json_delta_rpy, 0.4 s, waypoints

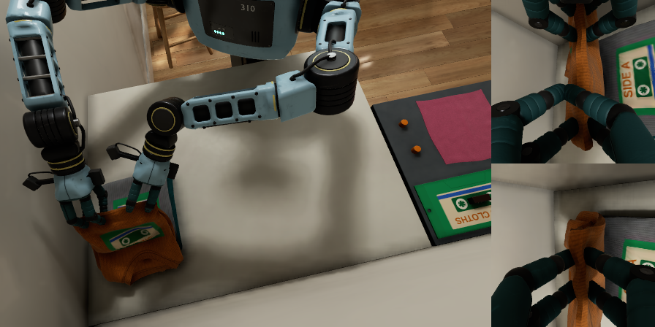R 689 -165 166, 62 22 -75, -65 -38 -65, 1, tips 17 -3 130, 19 15 130, -19 17 129, -19 0 129. L 629 -73 172, 75 -23 -62, -66 -38 -65, 0, tips 19 -3 129, 19 -12 130, -19 1 129, -19 18 130. Base. Camera 675 207 754, -33 -13 -93, -28 96 -4

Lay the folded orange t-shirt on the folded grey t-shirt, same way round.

{"right": {"position": {"x": -56.2, "y": -31.7, "z": -66.9}, "rotation": {"roll": -3.6, "pitch": 6.3, "yaw": -0.2}, "grip": 0.00, "thumb": {"thumb_x": 1.9, "thumb_y": 27.8, "thumb_z": -20.8}, "index": {"index_x": 0.0, "index_y": -40.5, "index_z": -28.3}, "middle": {"middle_x": 0.0, "middle_y": -37.6, "middle_z": -24.2}, "ring": {"ring_x": 0.0, "ring_y": 34.8, "ring_z": -31.9}}, "left": {"position": {"x": -54.7, "y": -31.4, "z": -65.3}, "rotation": {"roll": -3.6, "pitch": 6.3, "yaw": 0.0}, "thumb": {"thumb_x": -0.4, "thumb_y": -24.6, "thumb_z": -19.6}, "index": {"index_x": 0.0, "index_y": 39.4, "index_z": -29.7}, "middle": {"middle_x": 0.0, "middle_y": 34.5, "middle_z": -32.2}, "ring": {"ring_x": 0.0, "ring_y": -39.8, "ring_z": -26.0}}}
